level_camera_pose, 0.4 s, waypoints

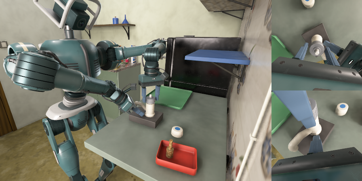R 29 359 617, 72 68 17, 23 -1 -97, 0. L 73 286 632, 1 100 -1, -94 1 -34, 56. Base. Camera 1308, 0 36 93, 100 0 0
R507590404572568517523499403000 L518571408501600499406501466056 B500500500

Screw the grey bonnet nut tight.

R507594404569571516523500403000 L519572408500600500427500431056
